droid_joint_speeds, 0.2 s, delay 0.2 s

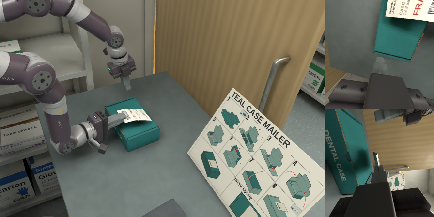R joints -20 38 74 68 7 -85 -90, 527 -47 127, 97 22 -10, 9 2 100, 0. L joints -8 56 8 67 0 38 -79, 611 110 139, 17 -2 -98, -98 -5 -17, 0. Torso joints 824. Base. Camera 266 -808 846, 38 67 -64, 89 -46 4

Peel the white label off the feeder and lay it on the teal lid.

[-0.06, 0.03, -0.04, -0.05, 0.06, 0.05, -0.02, 1.00, 0.00, 0.00, 0.00, 0.00, 0.00, 0.00, 0.00, 1.00, 0.000, 0.000, 0.000, 0.00]
